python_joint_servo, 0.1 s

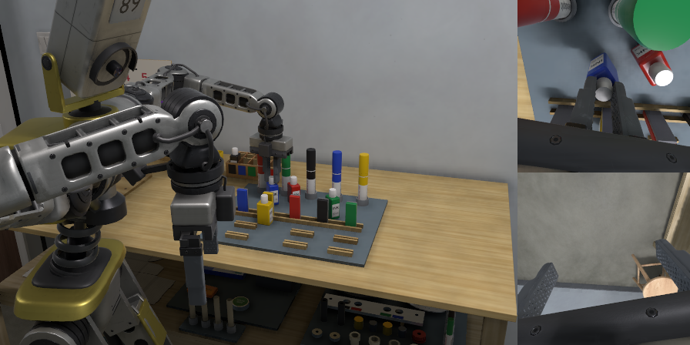R joints 9 110 12 120 118 -98 32, 301 -364 1127, 0 0 -100, 0 100 0, 110. L joints 74 87 -84 106 -94 80 84, 358 443 912, 0 0 -100, 90 -44 0, 18. Torso joints 424. Base. Camera 423 -987 1524, -7 92 -38, 100 6 -4
right.servo_j([0.162, 1.916, 0.218, 2.089, 2.063, -1.717, 0.565])
right.gripper.move(0.110)
left.servo_j([1.293, 1.519, -1.474, 1.856, -1.639, 1.404, 1.461])
left.gripper.move(0.018)
torso.move(0.424)
base.move(0.000, 0.000, 0.000)

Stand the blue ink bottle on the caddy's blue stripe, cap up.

right.servo_j([0.166, 1.914, 0.217, 2.091, 2.063, -1.719, 0.566])
left.servo_j([1.314, 1.579, -1.445, 1.896, -1.614, 1.448, 1.395])
left.gripper.move(0.010)
